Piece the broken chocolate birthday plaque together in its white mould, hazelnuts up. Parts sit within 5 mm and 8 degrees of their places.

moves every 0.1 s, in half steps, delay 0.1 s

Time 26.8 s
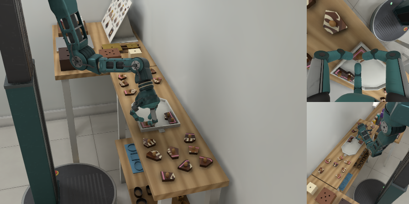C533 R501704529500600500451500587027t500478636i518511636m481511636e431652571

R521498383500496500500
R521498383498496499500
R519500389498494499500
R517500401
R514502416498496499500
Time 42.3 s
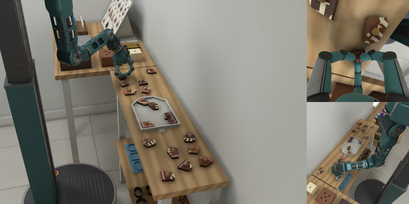C533 R465713643500600500401500485013t500485636i512507636m488507636e414654584

R500502500t500503498i495497496m505497496
Rt500506495i490494492m510494492
R500498500t500507493i489494490m512493490
R501476498t500506496i491495493m510494493
R505454489500502500500t500505497i492495494m509495494
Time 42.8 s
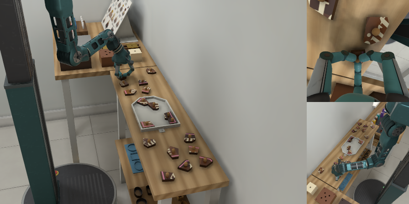C533 R465713643500600500401500485008t500487635i510506635m490506635e414654584

R517448457500510500500t500504497
R530456421500518500500m508495494
R539474397500522500500t500504497
R544490386500526500500i493496495
R544498381499526502500
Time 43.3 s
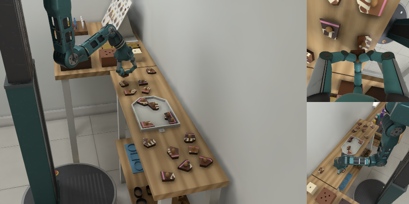C533 R470703630500600500400500495008t500487635i510506635m490506635e411654578

R542500382498526499500
R542500382498526499500
R543500381498528499500
R543500381498528499500
R540502382498526499500
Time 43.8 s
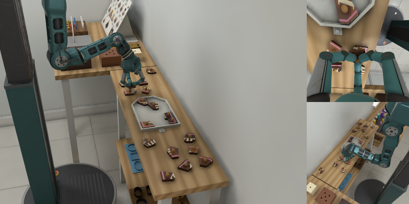C533 R481702600499600501402499518008t500487635i510506635m490506635e404654576

R536504393498524499500
R531508408498522499500
R522518437498516499500
R513524464498508499500
R505520485
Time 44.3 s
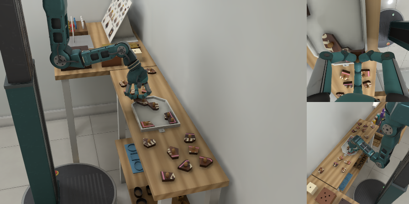C533 R489704575500600501407499538008t500487635i510506635m490506635e407654579

R502510496
R500504500498500499500
hold
hold
hold
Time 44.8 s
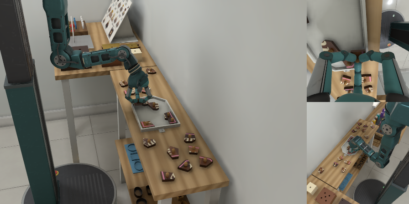C533 R489707573500600500408500539008t500487635i510506635m490506635e407654579

R500504500500502500500
R500508500500504500500
R500514500500504500500
R500518500
R500520500
R500514500
